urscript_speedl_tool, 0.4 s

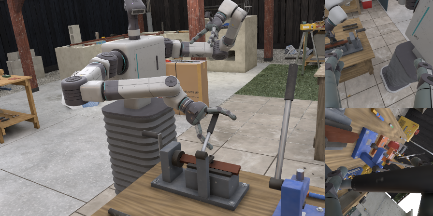R 171 448 1049, 68 48 -55, 66 -72 20, 118, tips 0 -68 146, 12 66 147, -12 68 146. L 177 189 1579, -66 62 -43, -54 1 84, 126, tips 0 75 145, 12 -74 147, -12 -74 147. Camera 704, -3 31 95, 100 9 0

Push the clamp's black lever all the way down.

speedl(in_tool([-0.009, 0.007, -0.009, -0.04, 0.05, 0.16]), a=5) # right
rq_move(43) # right
set_thumb([0.000, 0.000, 0.000]) # right
set_index([0.000, 0.003, 0.001]) # right
set_middle([0.000, 0.000, 0.000]) # right
speedl(in_tool([0.000, 0.002, 0.000, 0.00, 0.00, 0.00]), a=5) # left
rq_move(0) # left
set_thumb([0.000, 0.000, 0.000]) # left
set_index([0.000, 0.000, 0.000]) # left
set_middle([0.000, 0.000, 0.000]) # left
